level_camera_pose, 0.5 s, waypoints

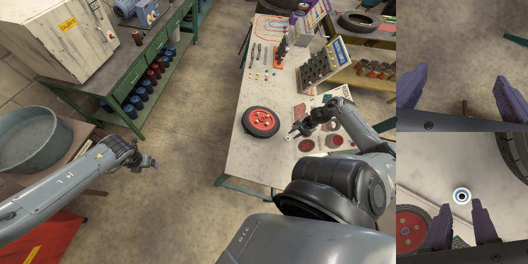R 606 747 383, 0 100 0, -46 0 89, 30. L -257 659 160, 3 100 3, 100 -3 2, 94. Base. Camera 819, 0 88 47, 100 0 0
R652687346500600500454500589030 L436665290503600503600497502094 B500500500

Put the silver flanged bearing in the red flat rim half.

R652700345500600500454500589043
